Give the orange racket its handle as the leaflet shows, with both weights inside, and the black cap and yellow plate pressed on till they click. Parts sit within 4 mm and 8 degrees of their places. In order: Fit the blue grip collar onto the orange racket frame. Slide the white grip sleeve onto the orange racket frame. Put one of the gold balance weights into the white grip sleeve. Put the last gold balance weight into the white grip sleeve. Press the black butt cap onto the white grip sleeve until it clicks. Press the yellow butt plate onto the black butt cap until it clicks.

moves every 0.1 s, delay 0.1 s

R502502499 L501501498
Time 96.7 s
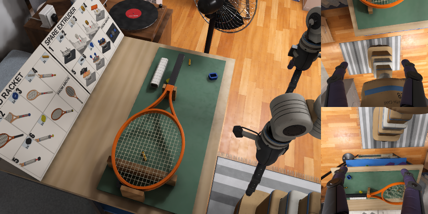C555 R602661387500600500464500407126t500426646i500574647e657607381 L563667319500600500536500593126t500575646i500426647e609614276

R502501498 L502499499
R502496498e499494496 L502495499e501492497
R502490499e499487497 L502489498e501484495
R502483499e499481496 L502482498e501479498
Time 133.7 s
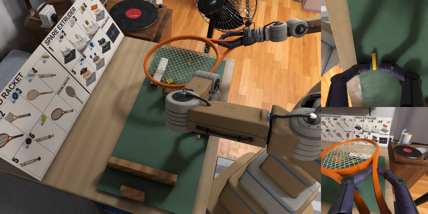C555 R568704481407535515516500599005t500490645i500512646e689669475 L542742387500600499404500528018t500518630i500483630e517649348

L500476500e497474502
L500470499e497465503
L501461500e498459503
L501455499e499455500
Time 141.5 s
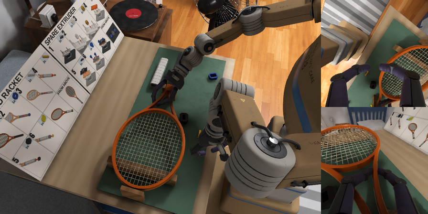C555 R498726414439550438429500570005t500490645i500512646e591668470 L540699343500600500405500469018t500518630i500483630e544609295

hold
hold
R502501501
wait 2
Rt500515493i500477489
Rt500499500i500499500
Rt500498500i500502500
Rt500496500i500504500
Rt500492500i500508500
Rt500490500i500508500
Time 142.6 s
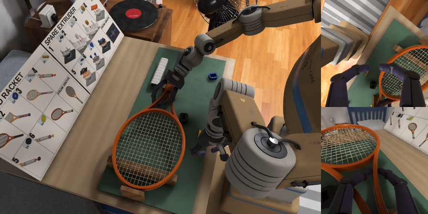C555 R498726414439550438429500570012t500486645i500515647e591668470 L540699343500600500405500469018t500518630i500483630e544609295

Rt500490500i500505500
Rt500493500
R502497500
R502490500t500497501e497490507
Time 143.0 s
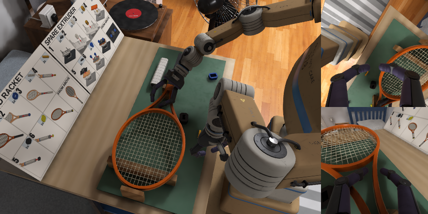C555 R498726414439550438429500570028t500477645i500521647e591668470 L540699343500600500405500469018t500518630i500483630e544609295

R501484501t500499501
R501482501t500503501
R501485501t500504500
hold
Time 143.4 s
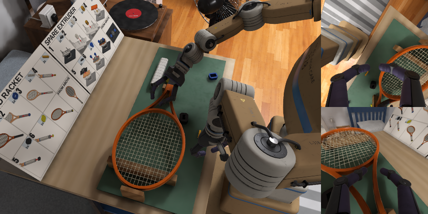C555 R498719414439550438429500570029t500476646i500521647e591664474 L540699343500600500405500469018t500518630i500483630e544609295

hold
hold
hold
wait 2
R513496502t500491500i500509500
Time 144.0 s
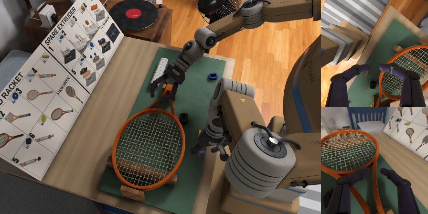C555 R498718414439550438429500570027t500478646i500521647e591664475 L540699343500600500405500469018t500518630i500483630e544609295

R526491505
R538486509500501500500
R543485511500504500500
R544492516500512499500e532502536
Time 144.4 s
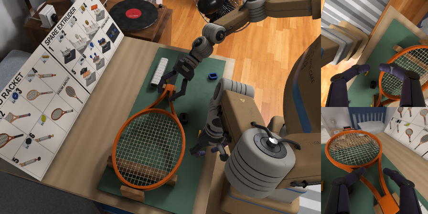C555 R511713417437550441431500572044t500469646i500530647e601664489 L540699343500600500405500469018t500518630i500483630e544609295

R542502520500520499500e534508529
R539511525500525500500e536516521
R536517528500527501500e536522512
R535520531500527502500e535524506
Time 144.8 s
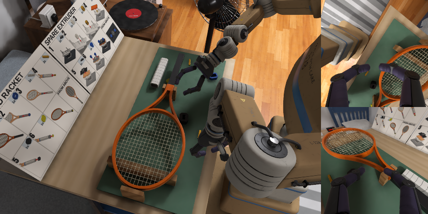C555 R525715426424551460454500589045t500469646i500530647e612668498 L540699343500600500405500469018t500518630i500483630e544609295

R533522531500527502500
R527523531500527501500
R519524528501527502500
R502527525501526503500
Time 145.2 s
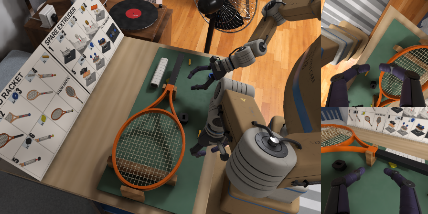C555 R537724441413549494493500600045t500469646i500530647e627682495 L540699343500600500405500469018t500518630i500483630e544609295

R487528522501524504500e489526461
R478524516501520504500e482519463
R477519512501516504500e482514466
R482514508500512503500e487509474
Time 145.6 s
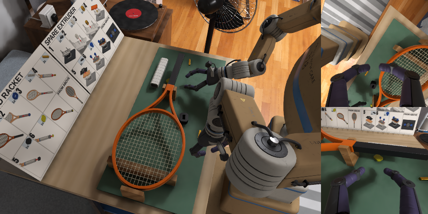C555 R531733449413546517519500598045t500469646i500530647e624689485 L540699343500600500405500469018t500518630i500483630e544609295

R490508504500507502500
R496504502
R499502501
hold
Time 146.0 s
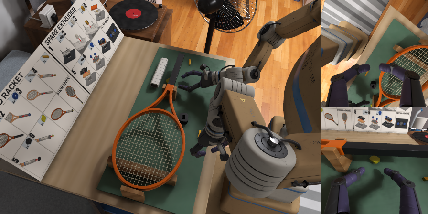C555 R527736450414544525527500596045t500469646i500530647e621692477 L540699343500600500405500469018t500518630i500483630e544609295

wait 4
R500500500
hold
R500501500
hold
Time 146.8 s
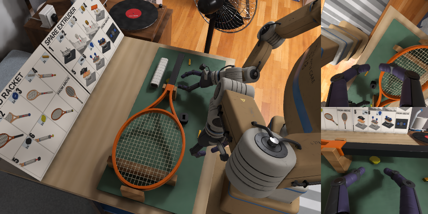C555 R527736451414544525528500596045t500469646i500530647e620692477 L540699343500600500405500469018t500518630i500483630e544609295

hold
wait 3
R494501502500501500500
R486502504
R482502505
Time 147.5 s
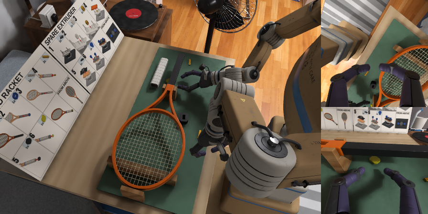C555 R525736451414544525528500596045t500469646i500530647e620692476 L540699343500600500405500469018t500518630i500483630e544609295

R483503505
R486504505
R487505505500500501500
R488505504e491496497
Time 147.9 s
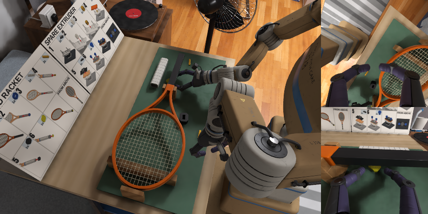C555 R518737453414544526529500596045t500469646i500530647e617692474 L540699343500600500405500469018t500518630i500483630e544609295

R489506503500500500500
R494504502
hold
hold
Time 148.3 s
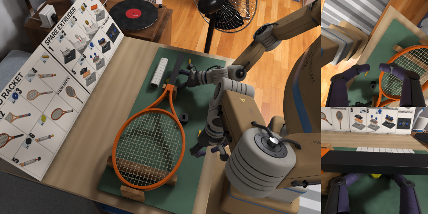C555 R513739454414544526529500596045t500469646i500530647e615691472 L540699343500600500405500469018t500518630i500483630e544609295

Rt500505500i500495500
hold
Rt500505500i500495500
Rt500505500i500495500
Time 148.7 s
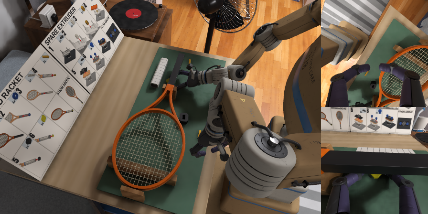C555 R513739454414544526529500596037t500473646i500526647e615691473 L540699343500600500405500469018t500518630i500483630e544609295

Rt500505500i500495500
Rt500501500i500499500
Rt500505498i500491497
Rt500510496i500484494
Rt500514495i500480493
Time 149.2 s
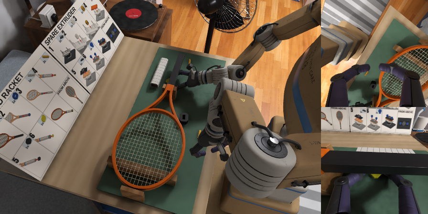C555 R513739454414544526529500596032t500476646i500524647e615691473 L540699343500600500405500469018t500518630i500483630e544609295

hold
hold
R503498499
R508495498
R516495494
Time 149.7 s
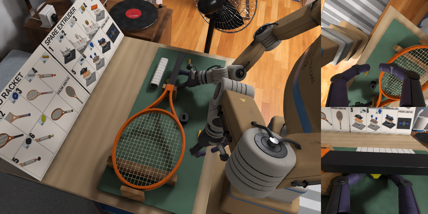C555 R514739454414544526529500596030t500477646i500523646e615691473 L540699343500600500405500469018t500518630i500483630e544609295

R524497491
R528498489500499500500
R528499487500496500500e509501509
R525499484500491501500e509497516
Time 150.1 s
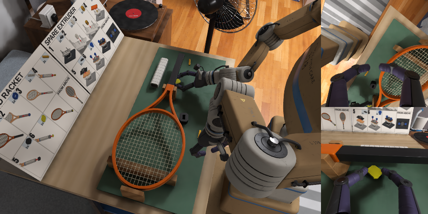C555 R522737451414544525528500596030t500477646i500523646e619692475 L540699343500600500405500469018t500518630i500483630e544609295

R520499482500484501500
R514500478501476501500
R510500474500468500500
R506500472500463500500e499470537
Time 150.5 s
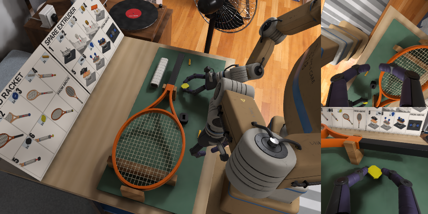C555 R531736443410543506506500600030t500477646i500523646e624690484 L540699343500600500405500469018t500518630i500483630e544609295

R505501471499460500500e491467532
R504503474499463499500e486471521
R504506479500469498500e484479511
R502508487500481499500e487488503
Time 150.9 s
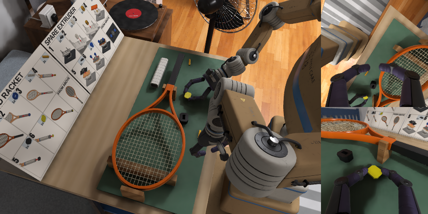C555 R533736430418543461457499590030t500477646i500523646e622680495 L540699343500600499405500469018t500518630i500483630e544609295

R501509494499491499500t500510497i500486496
R501506498t500503499i500495499
Rt500499500i500501500
R501502500500499500500t500497500i500503500
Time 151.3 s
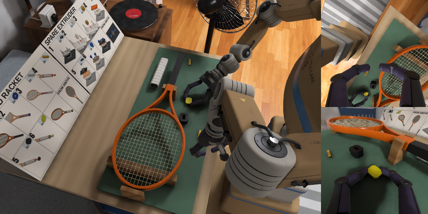C555 R533739426427543447442500581031t500476646i500523646e619678495 L540699343500600500405500469018t500518630i500483630e544609295

Rt500495500i500505500
Rt500494500i500506500
Ri500504500
Rt500498500
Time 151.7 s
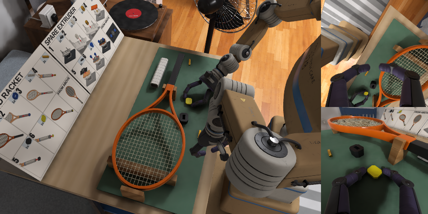C555 R533739426427543447441500581041t500471646i500528646e619678495 L540699343500600500405500469018t500518630i500483630e544609295

R500500500
R500499500
hold
R501500500
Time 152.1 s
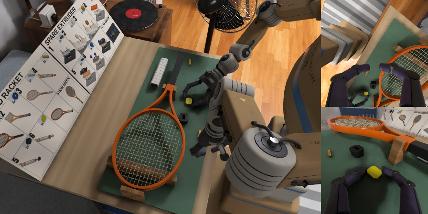C555 R533739426427543447441500581045t500469646i500530646e618677495 L540699343500600500405500469018t500518630i500483630e544609295

R501500500
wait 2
R505496502
R508490505
R509485506
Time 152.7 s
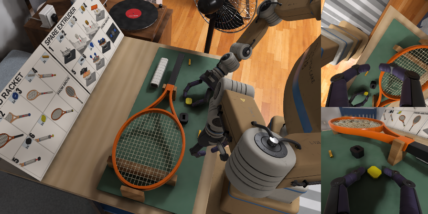C555 R534737427427544447441500581045t500469646i500530646e619677496 L540699343500600500405500469018t500518630i500483630e544609295

R508480504
R505471502
R502462501
R501461500e498475515
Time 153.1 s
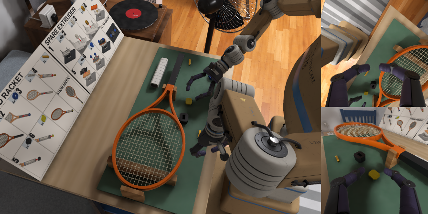C555 R537727429427544447441500581045t500469646i500530646e622672502 L540699343500600500405500469018t500518630i500483630e544609295

R501463499
R501473499
R501484499
R501492500
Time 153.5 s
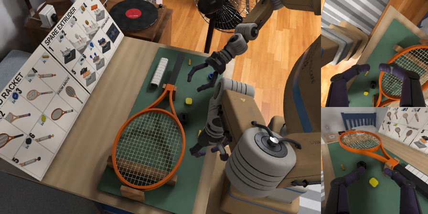C555 R537713429427544447441500581045t500469646i500530646e622664506 L540699343500600500405500469018t500518630i500483630e544609295

hold
hold
hold
B500500503
B498499513
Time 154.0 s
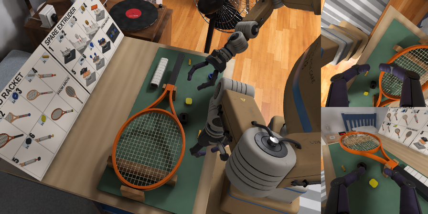C555 R537712429427544447441500581045t500469646i500530646e622663507 L540699343500600499405500469018t500518630i500483630e544609295

B496499528
B494498542
B492497555
R501501499 B491497564
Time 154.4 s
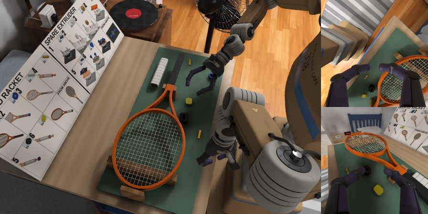C555 R535712419433543440434500575045t500469646i500530646e614663506 L545699335500600500408500461018t500518630i500483630e552609288

B490496572
B489496575
B489496575
B489496574
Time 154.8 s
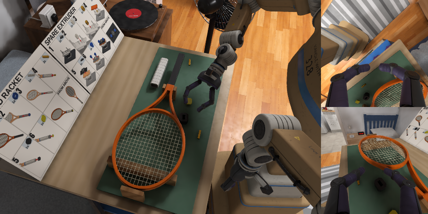C555 R533712398446543428420500560045t500469646i500530646e594663499 L561699317500600500418500442018t500518630i500483630e576609274

B490496568
B492497558
B494498546
B495499533
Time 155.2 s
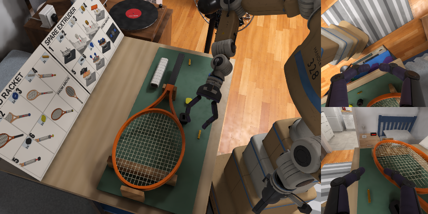C555 R535712379461543419410500544045t500469646i500530646e576663489 L578699305500600500430500428018t500518630i500483630e602609265

B497499518
hold
hold
hold
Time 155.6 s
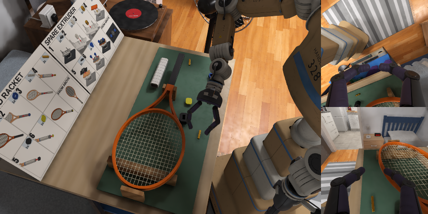C555 R536712374464544417408500540045t500469646i500530646e570663485 L582699302500600500434500425018t500518630i500483630e611609263

hold
hold
R505503514500497500500t500498500i500502500
R509507530500494500500
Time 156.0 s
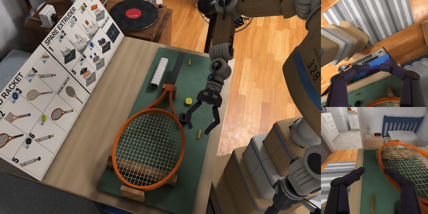C555 R537712376466544417408500538045t500469646i500530646e571663487 L582699302501600500433500425018t500518630i500483630e611609263

R513511547500492500500i500502500
R516513558501490500500
R516513561501488500500
R517514563501487500500
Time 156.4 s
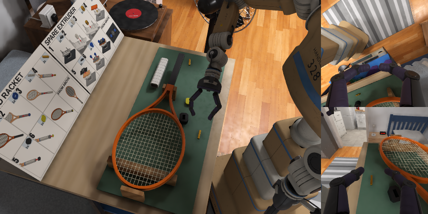C555 R542716395475544414404500528048t500467646i500532646e578658498 L582699302501600500433500425018t500518630i500483630e611609263

R517514562500488500500
R517514561500488500500
R517514562501488500500e515484514
R517515563501487500500e511485510
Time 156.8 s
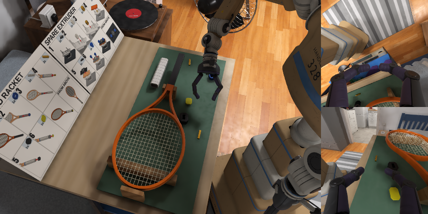C555 R549722421490545411401499511049t500467646i500532646e588651509 L582699302501600500434500425018t500518630i500483630e611609263

R516514561501488500500
R517514561501488499500
R517514561501488499500
R516514560501488500500
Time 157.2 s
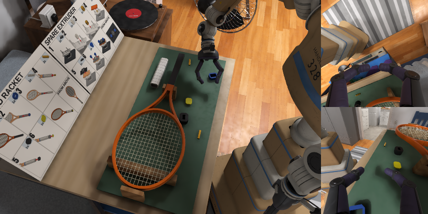C555 R556727447505546411400500495049t500467646i500532646e592647512 L582699302501600500433500425018t500518630i500483630e610609263

R514512551500489500500
R510509539500492500500
R507506525501494500500
R505504514501496500500
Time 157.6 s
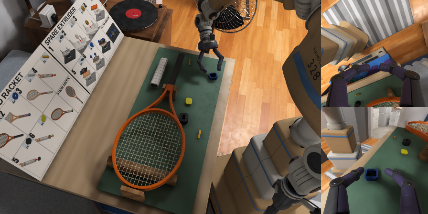C555 R561731467516546413402499482049t500467646i500532646e589649510 L582699303501600500433500425018t500518630i500483630e611609263

R502503506
hold
R501501499
hold
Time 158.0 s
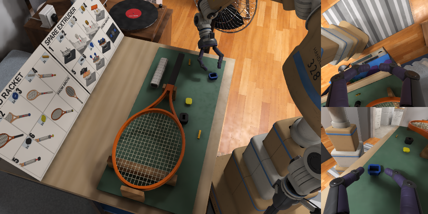C555 R562732470518547413402500479049t500467646i500532646e587650508 L582699302501600500433500425018t500518630i500483630e611609263

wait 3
R501501498
R501502498
hold
hold
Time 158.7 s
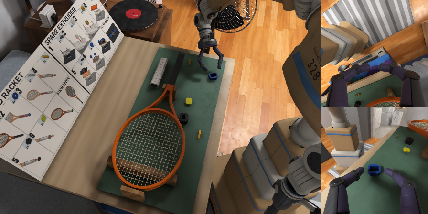C555 R562732469518547413402500479049t500467646i500532646e587650508 L582699302501600500433500425018t500518630i500483630e611609263

hold
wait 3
R503506495500501500500
R504511491
R503512490501501500500
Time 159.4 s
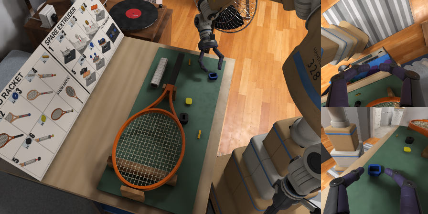C555 R562733468518546413402500480049t500467646i500532646e588651508 L582699302501600500433500425018t500518630i500483630e611609263

R502511491501501500500
R502511491
R503511492t500505500i500495500
R502507495
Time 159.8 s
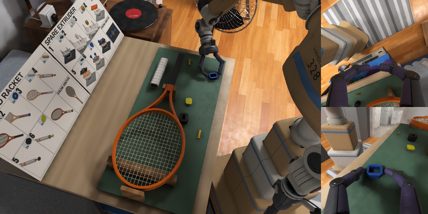C555 R563738465517547413402500481048t500467646i500532646e588654507 L582699302501600500433500425018t500518630i500483630e611609263

hold
Rt500505500i500495500
Rt500505500i500495500
hold
Rt500504499i500493498
Rt500512496i500481494
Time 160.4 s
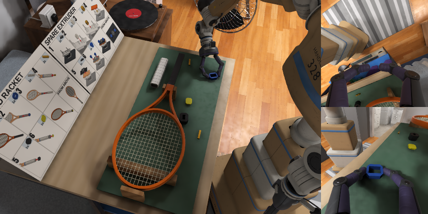C555 R563739464517547413402500481036t500474646i500527647e588655507 L582699302501600500433500425018t500518630i500483630e611609263

Rt500520493i500470488
Rt500521492i500469487
R501500500t500522491i500468486
R501494500
R501487500t500522492
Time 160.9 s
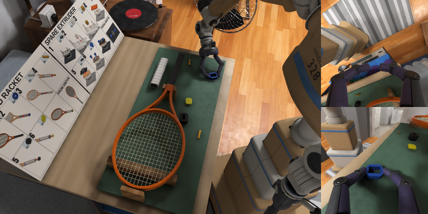C555 R563739464517547413402500481033t500476646i500525646e588655507 L582699302501600500433500425018t500518630i500483630e611609263

R500476500500498503500
R499469503501496508500
R496471508502490519500
R494477513502483529500
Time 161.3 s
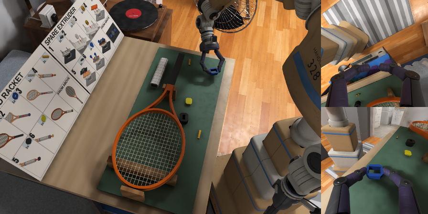C555 R563730465516549414402495479033t500476645i500525646e590647511 L582699302501600500433500425018t500518630i500483630e611609263

R491481515503478536500
R491484516504477538500
R490488516504476538500
R489492516505475537500
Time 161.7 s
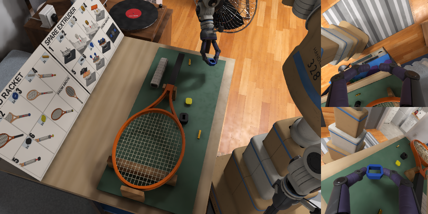C555 R559721472512561421429449450033t500476645i500525646e595637515 L582699302501600500433500425018t500518630i500483630e610609263

R487497515506474536500
R486501514506474535500
R485506514507472534500e496501498
R483510513508471534500
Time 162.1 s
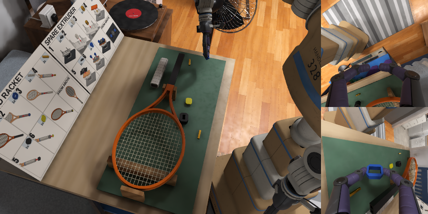C555 R553719478506570428476431431033t500476645i500525646e596636515 L582699302501600500433500425018t500518630i500483630e611609263

R483513512509471532500
R482513512509470532500
R483513513510468530500
R483513513511468529500
